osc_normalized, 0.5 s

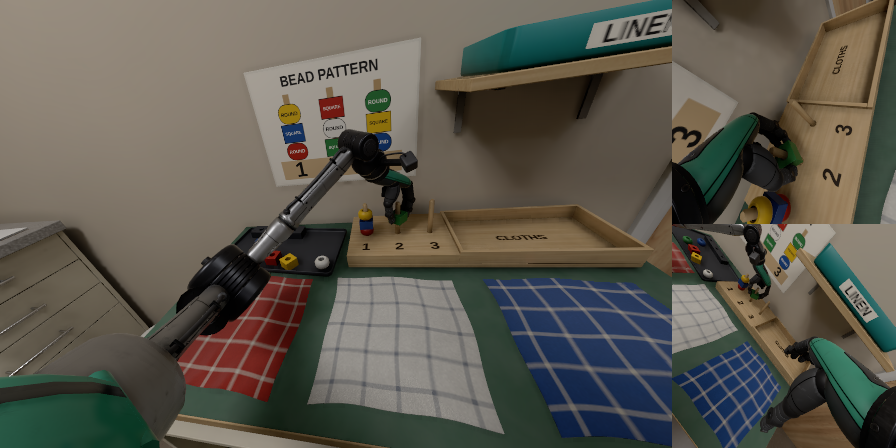R 515 -189 265, 9 0 -100, 74 67 7, 96, tips 15 -12 123, 21 106 124, 4 106 125, -13 107 122, -28 104 102. L 689 202 93, -1 0 -100, -94 33 1, 31, tips 15 -24 124, 24 -70 125, 6 -69 124, -10 -42 59, -21 -40 53. Base. Head 32 17. Camera 201 49 379, 71 50 -50, 50 -85 -14

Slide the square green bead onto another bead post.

[0.000, 0.000, 0.000, 0.000, 0.000, 0.000, -1.00, 0.000, 0.000, 0.000, 0.000, 0.000, 0.000, 0.000, 0.000, 0.000, 0.000, 0.000, 0.000, 0.000, 0.000, 0.000, -0.005, 0.002, -0.126, 0.000, 0.000, 0.000, 0.68, 0.000, 0.000, 0.000, 0.000, 0.000, 0.000, 0.000, 0.000, 0.000, 0.000, 0.000, 0.000, 0.000, 0.000, 0.000, 0.000, 0.000, 0.000, 0.000, 0.000]
